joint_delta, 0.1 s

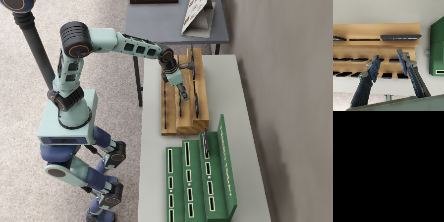R joints 36 19 54 116 -28 36 19, 522 99 211, 33 8 -94, 26 -97 1, 47. Torso joints 343. Base. Camera 447 -860 1310, 0 61 -79, 100 -1 -1

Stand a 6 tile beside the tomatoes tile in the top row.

R375491424515449489690505 B500500500
